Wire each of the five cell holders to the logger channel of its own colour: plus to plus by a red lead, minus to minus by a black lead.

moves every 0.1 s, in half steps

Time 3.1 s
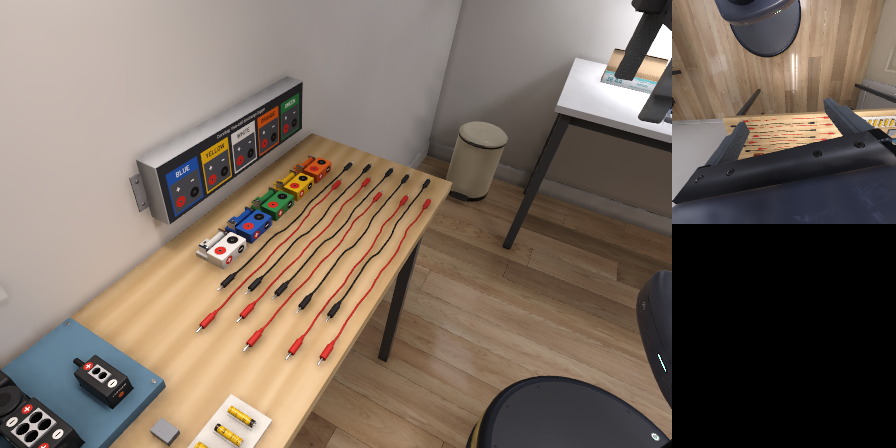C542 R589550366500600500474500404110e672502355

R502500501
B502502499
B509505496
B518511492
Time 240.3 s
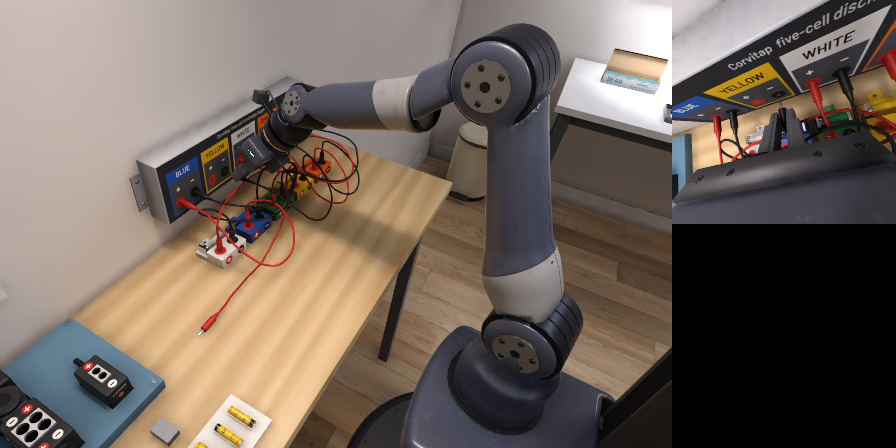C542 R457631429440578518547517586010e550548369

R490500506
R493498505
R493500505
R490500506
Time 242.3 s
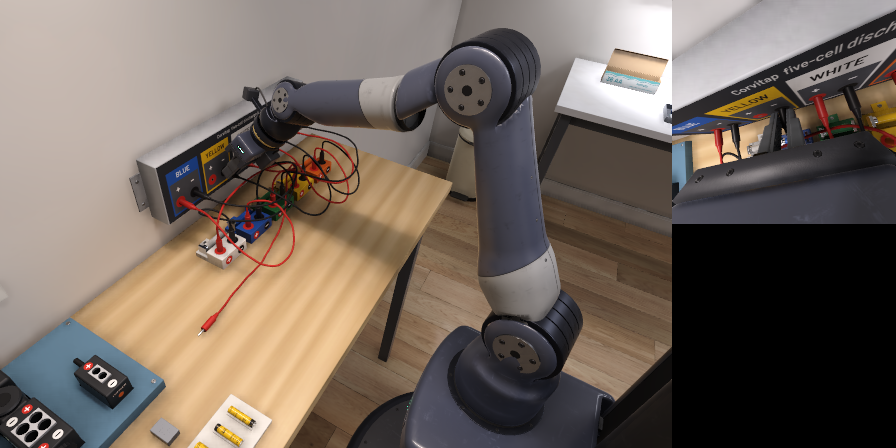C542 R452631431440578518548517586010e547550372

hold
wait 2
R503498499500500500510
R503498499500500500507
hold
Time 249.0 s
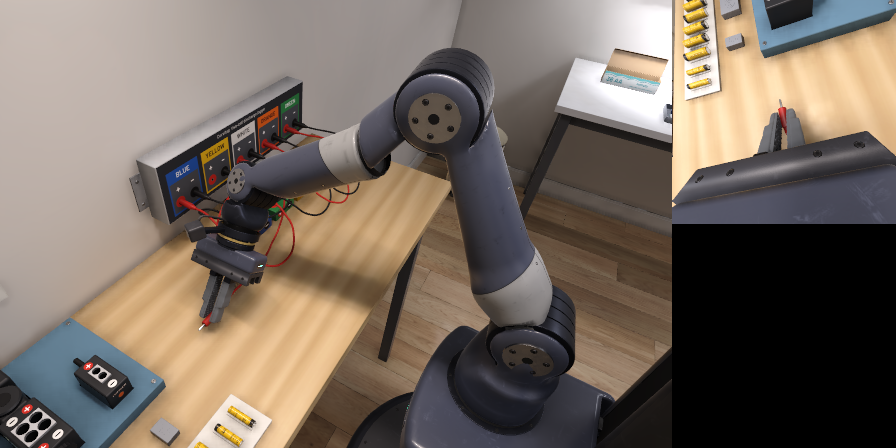C542 R458652357471579445412501548010e536553363

R576466499496532500500
R591474501496536500500
R595480503497536498500
R595480507497536498500
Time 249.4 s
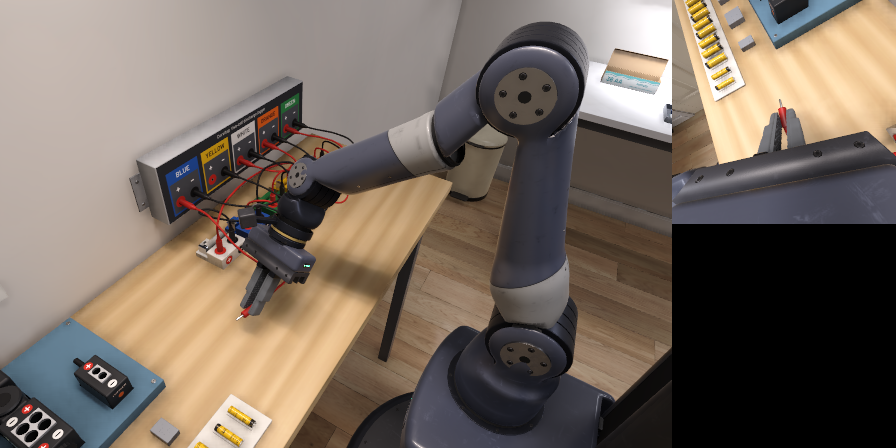C542 R476646357458577453427502569010e556543356

R582470525497536498500
R561456546495536497500
R531448563495534497500
R507444573497534498500
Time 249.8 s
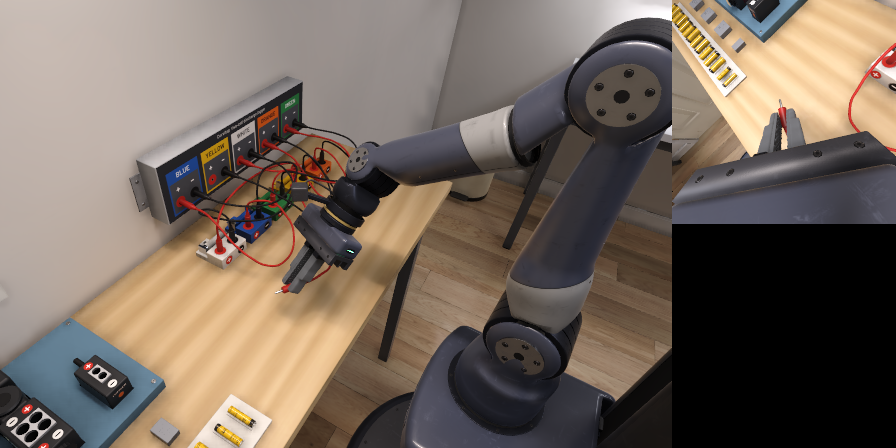C542 R490637366447576463449506586010e573539349

R490442579497536498500
R483442580497538498500
R478444580497538498500
R477446579496536500500
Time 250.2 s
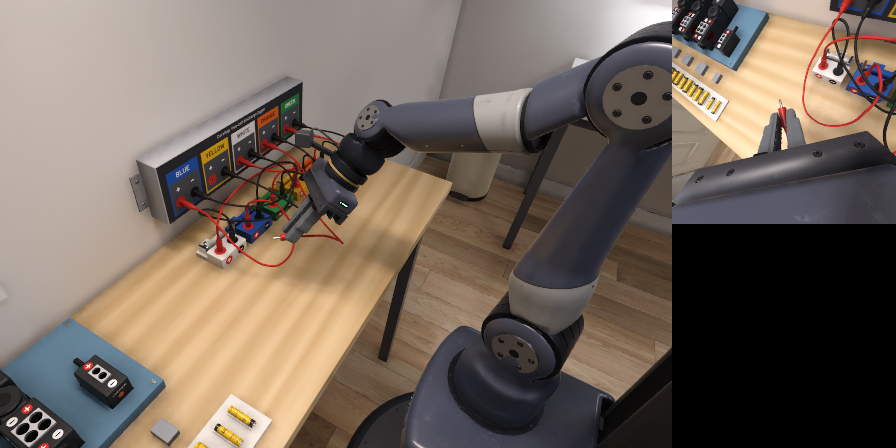C542 R486625383440576477475510596010e576539347

R468452581496538500500
R460460579498538499500
R451474576498536499500
R440484574496538500500
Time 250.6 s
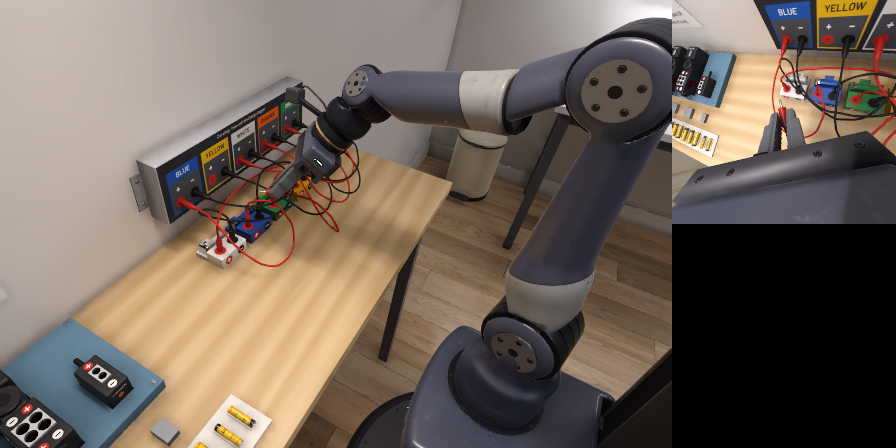C542 R478616400436577492503512599010e572539351

R432498568496538500500
R428512563497538501500
R433534554497536501500
R443550544497536498500
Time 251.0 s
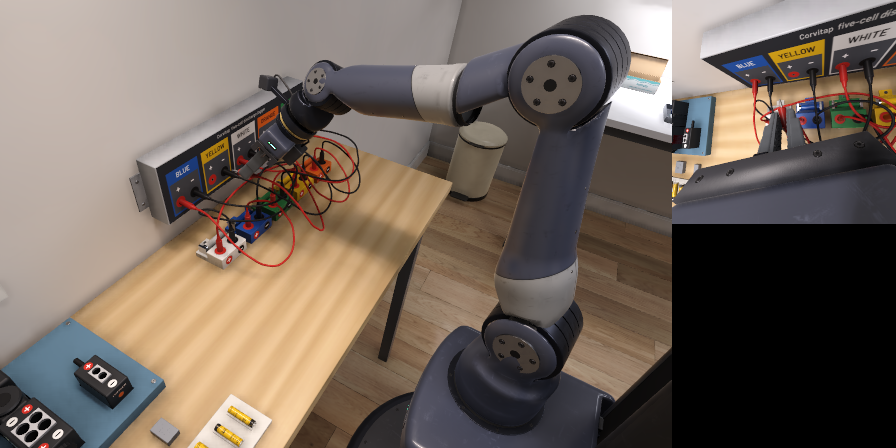C542 R463619414437577507530516594010e560542360

R458554529498530499500
R472552517497524501500
R481536510497514501500
R483518509500506500500
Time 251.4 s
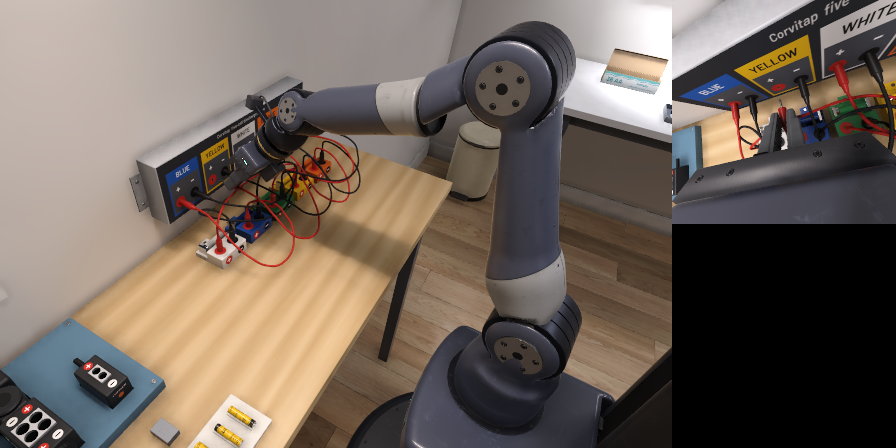C542 R455630419440578517547518587010e552546365

R489506508
R494500503
R497498501
hold
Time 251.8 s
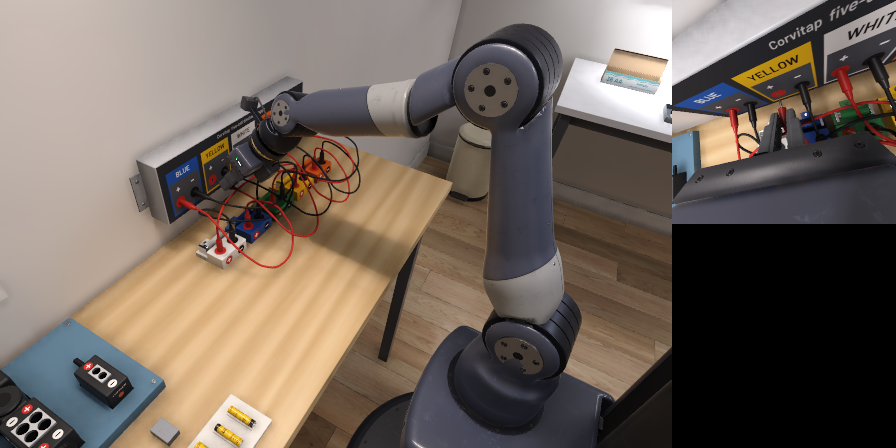C542 R453631420440578518547517586010e550547366

R500500500
hold
R502498501
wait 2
R496500503500502500500
R493500505
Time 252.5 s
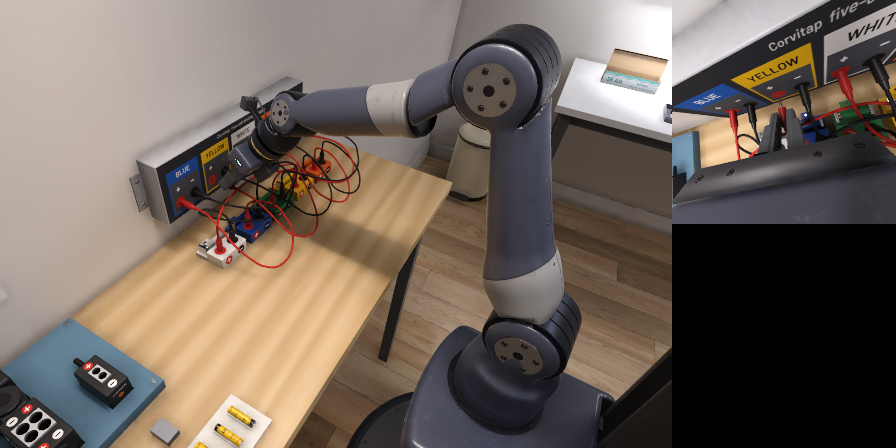C542 R453631421440578518548517586010e549547366

R491500504
R491498504
R490498506
R489498508
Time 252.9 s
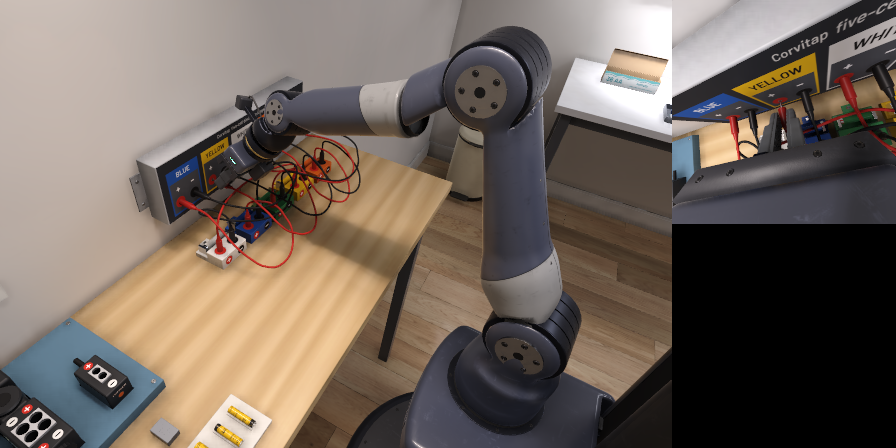C542 R450631422440578518548517586010e548548367

R489498508
R485498510
R482498511
R479498513
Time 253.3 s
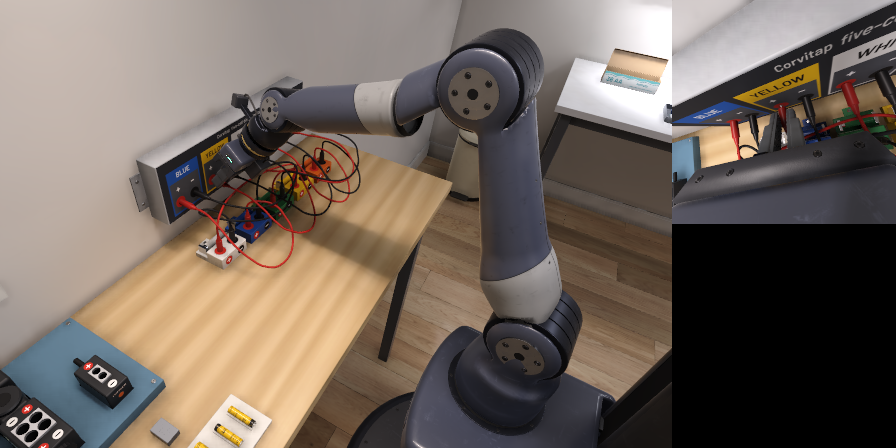C542 R449631423441579517548517586010e546549368

R479498513
hold
R492498507
R498498503
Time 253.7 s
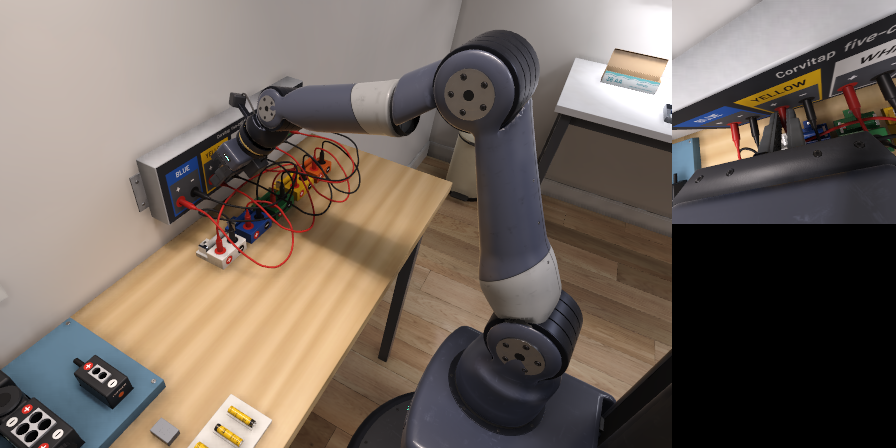C542 R448631423441579517548517586010e545550369

R499498502
R499498502
hold
hold
R502500501500500500500
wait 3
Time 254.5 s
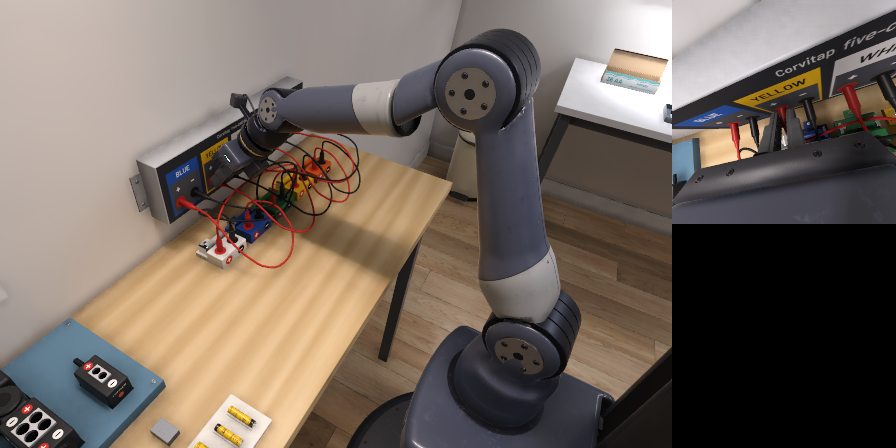C542 R448631423440578518548517586010e546549368

R502500501500500500510
R502500501500500500507
hold
R501498498
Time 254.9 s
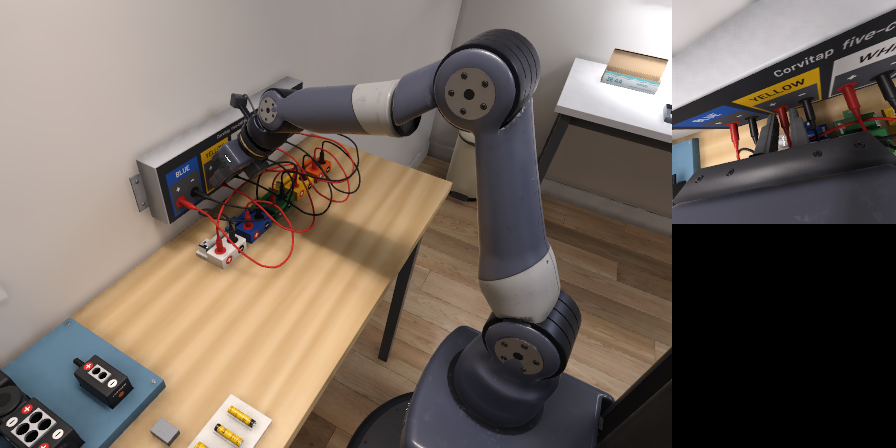C542 R448631423440578518548517586017e546549369

R500492500
R501480503501502503500
R503464506
R509446508
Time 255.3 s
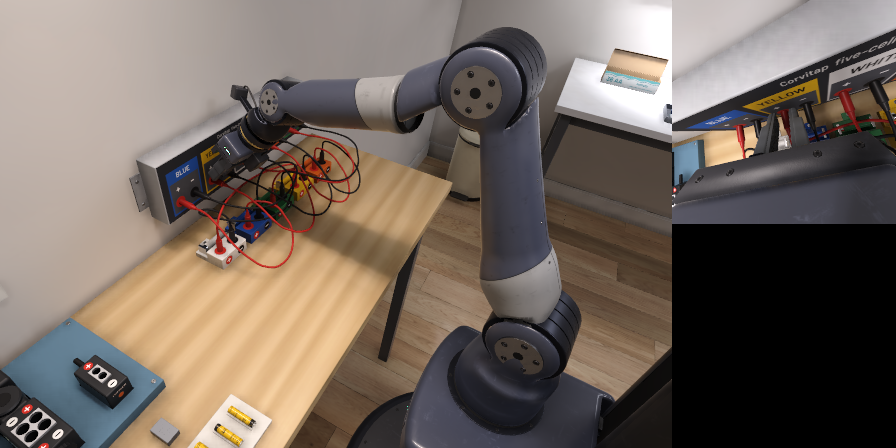C542 R448626424440578518548517586017e547548368

R519432504500500500540
R533428494500500500540
R548428483500500500540
R563440473500500500540
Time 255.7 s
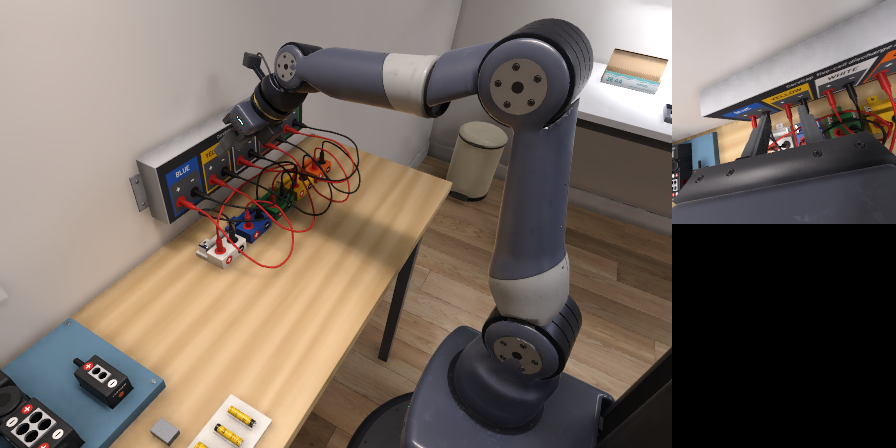C542 R457610422439577519548517586045e556544363

R569452467500500500539
R572458462
R574462459
R576464458
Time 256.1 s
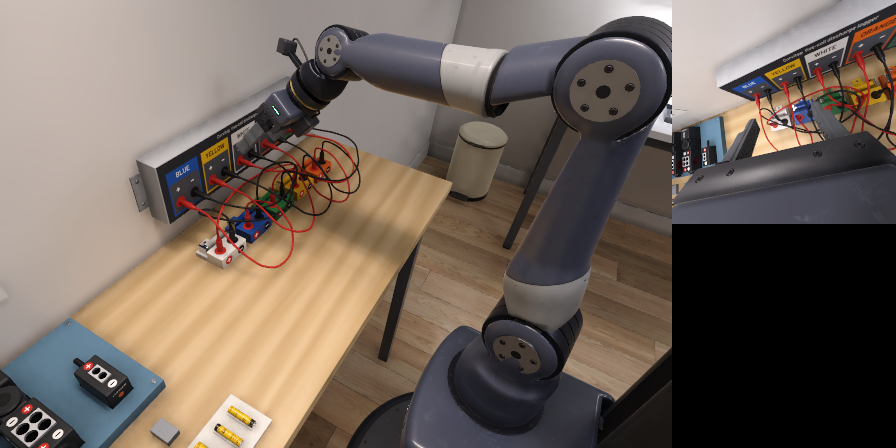C542 R472601413439577519548517586079e570539352

R572468462
R560472467
R546480475
R532486484
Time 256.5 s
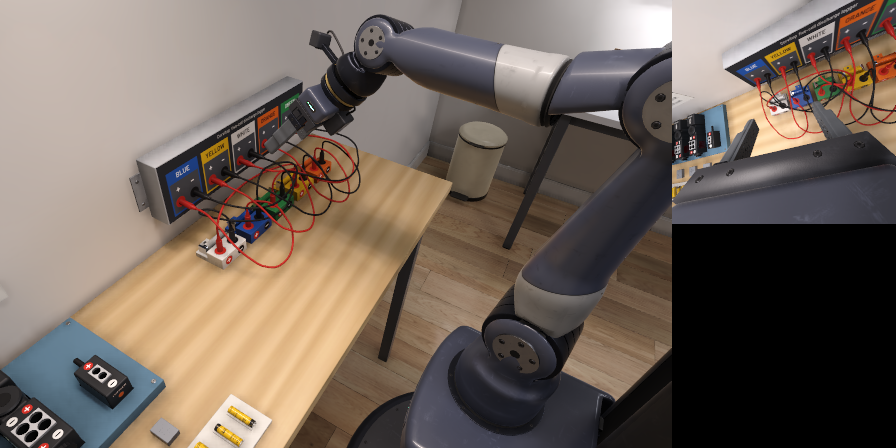C542 R484596407439577519548517586079e582539342

R519490490
R512494495
R506496497
R503498499
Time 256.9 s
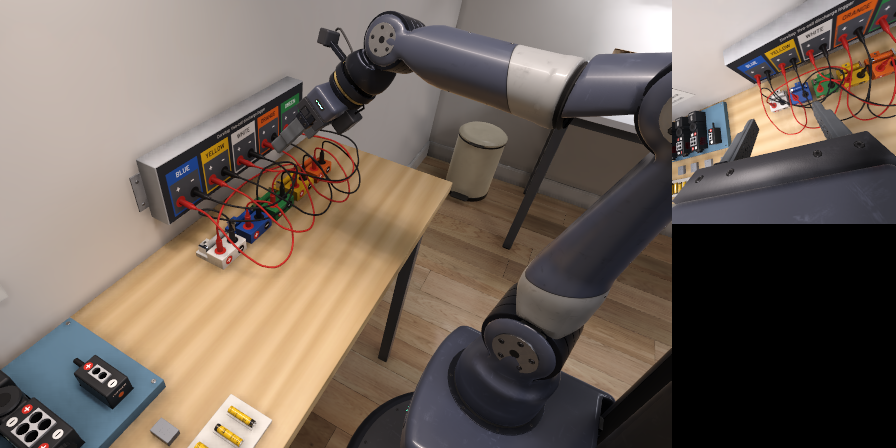C542 R487595406439577518548517586079e585539339

hold
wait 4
R500502500
hold
hold
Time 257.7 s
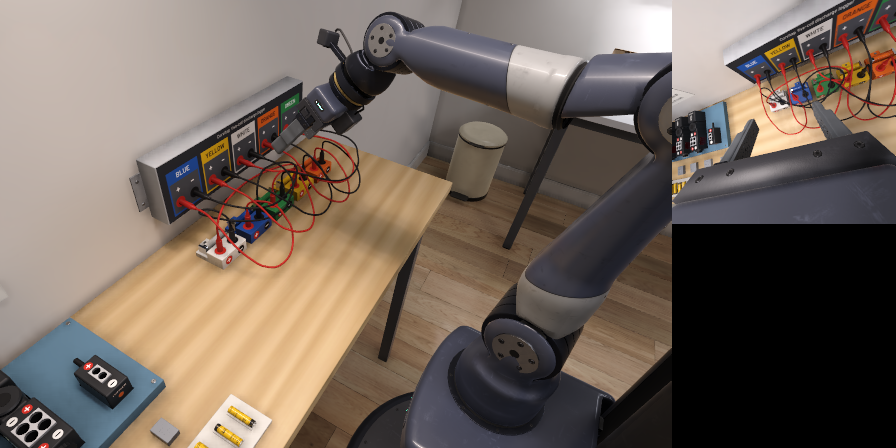C542 R487595406440577518548517586079e585539339

hold
hold
hold
hold
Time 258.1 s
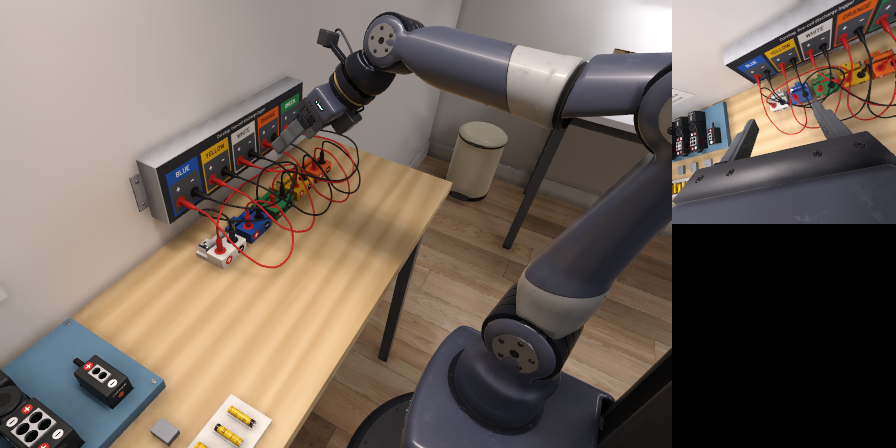C542 R487595406440577518548517586079e585539339

hold
hold
